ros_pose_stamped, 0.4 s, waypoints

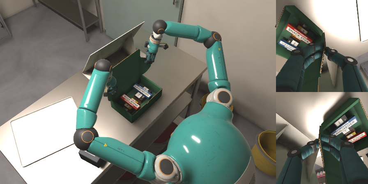R 539 -216 195, 16 15 -97, -75 66 -2, 0, tips 0 -10 145, 12 4 146, -12 6 146. L 544 85 198, 16 -16 -97, 77 64 2, 0, tips 0 10 145, 12 -4 145, -12 -6 146. Base. Camera -66 545 1158, 41 -46 -79, -75 -67 0
right_pose: {position: {x: 0.5394, y: -0.2158, z: 0.1948}, orientation: {x: -0.409, y: 0.906, z: 0.036, w: 0.106}}
right_gripper: {position: 0.0000}
right_thumb: {thumb_x: 0.0000, thumb_y: -0.0096, thumb_z: 0.1450}
right_index: {index_x: 0.0115, index_y: 0.0043, index_z: 0.1456}
right_middle: {middle_x: -0.0115, middle_y: 0.0063, middle_z: 0.1459}
left_pose: {position: {x: 0.5436, y: 0.0852, z: 0.1982}, orientation: {x: 0.424, y: 0.898, z: -0.039, w: 0.109}}
left_gripper: {position: 0.0000}
left_thumb: {thumb_x: 0.0000, thumb_y: 0.0102, thumb_z: 0.1446}
left_index: {index_x: 0.0115, index_y: -0.0039, index_z: 0.1455}
left_middle: {middle_x: -0.0115, middle_y: -0.0059, middle_z: 0.1458}
base: {forward: 0.0000, left: 0.0000, turn_left: 0.000}

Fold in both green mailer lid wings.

right_pose: {position: {x: 0.5283, y: -0.1983, z: 0.1952}, orientation: {x: -0.181, y: 0.977, z: 0.017, w: 0.113}}
right_thumb: {thumb_x: 0.0000, thumb_y: 0.0044, thumb_z: 0.1383}
right_index: {index_x: 0.0115, index_y: -0.0037, index_z: 0.1416}
right_middle: {middle_x: -0.0115, middle_y: -0.0054, middle_z: 0.1402}
left_pose: {position: {x: 0.5315, y: 0.0669, z: 0.1987}, orientation: {x: 0.201, y: 0.972, z: -0.023, w: 0.120}}
left_gripper: {position: 0.0005}
left_thumb: {thumb_x: 0.0000, thumb_y: -0.0023, thumb_z: 0.1385}
left_index: {index_x: 0.0115, index_y: 0.0032, index_z: 0.1423}
left_middle: {middle_x: -0.0115, middle_y: 0.0048, middle_z: 0.1409}
base: {forward: 0.0001, left: 0.0000, turn_left: 0.000}
